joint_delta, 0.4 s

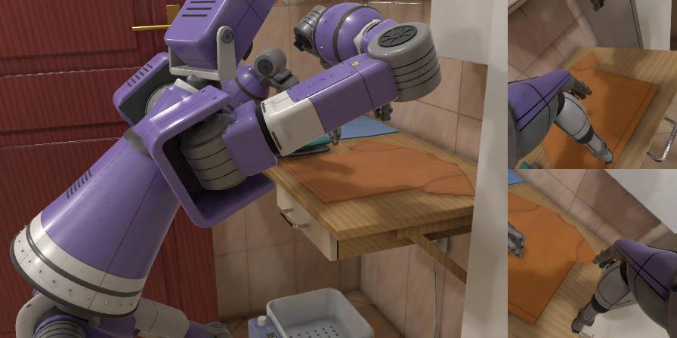R joints 150 21 -84 114 79 -97 92, 474 24 989, 0 0 -100, 100 0 0, 96, tips 15 -12 123, 21 106 124, 4 106 125, -13 107 122. L joints 72 54 -9 129 76 -96 16, 459 213 892, -2 -5 -100, -84 54 -1, 96, tips 15 12 123, 21 -106 124, 4 -106 125, -13 -107 122. Torso joints 261. Base. Camera -119 -944 1268, 32 89 -33, 93 -35 -5

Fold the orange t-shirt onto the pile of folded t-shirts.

L584479389508492514503500
